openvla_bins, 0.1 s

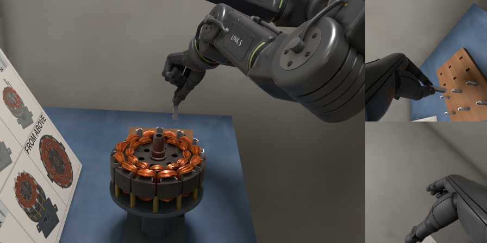R -166 -306 964, -62 22 -75, -76 -38 52, 81, tips 13 -10 103, 18 89 104, 3 90 105, -11 90 102, -24 88 86. L -11 -45 1005, -41 84 34, 26 47 -84, 0, tips 12 -34 105, 14 -44 106, 5 -37 56, -8 -34 50, -18 -34 45. Base. Camera 572, 6 -89 -46

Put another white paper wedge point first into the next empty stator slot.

128 128 128 128 128 128 255 128 128 128 128 128 128 128 128 128 128 128 128 128 128 128 122 125 108 132 111 120 1 128 128 128 128 128 128 128 128 128 128 128 128 128 128 128 128 128 128
